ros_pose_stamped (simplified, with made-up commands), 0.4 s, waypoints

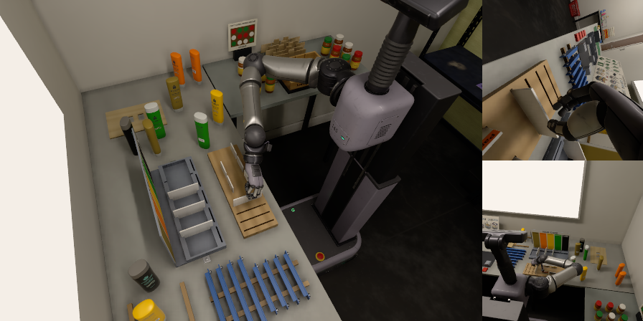R 435 -4 67, 38 0 -93, 1 100 0, 14, tips 12 26 104, 20 53 105, 5 52 105, -9 34 55. Base. Camera 677 472 955, -24 -55 -80, -92 39 1
pose: {position: {x: 0.4353, y: -0.0039, z: 0.0666}, orientation: {x: 0.004, y: 0.981, z: -0.001, w: 0.193}}
gripper: {position: 0.0142}
thumb: {thumb_x: 0.0121, thumb_y: 0.0258, thumb_z: 0.1039}
index: {index_x: 0.0201, index_y: 0.0527, index_z: 0.1050}
middle: {middle_x: 0.0052, middle_y: 0.0525, middle_z: 0.1051}
ring: {ring_x: -0.0086, ring_y: 0.0341, ring_z: 0.0555}
base: {forward: 0.0000, left: 0.0000, turn_left: 0.000}

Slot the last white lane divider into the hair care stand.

pose: {position: {x: 0.4365, y: -0.0027, z: 0.0291}, orientation: {x: -0.001, y: 0.980, z: -0.002, w: 0.197}}
gripper: {position: 0.0141}
thumb: {thumb_x: 0.0121, thumb_y: 0.0256, thumb_z: 0.1039}
middle: {middle_x: 0.0047, middle_y: 0.0525, middle_z: 0.1051}
ring: {ring_x: -0.0085, ring_y: 0.0341, ring_z: 0.0556}
base: {forward: 0.0001, left: 0.0000, turn_left: 0.000}
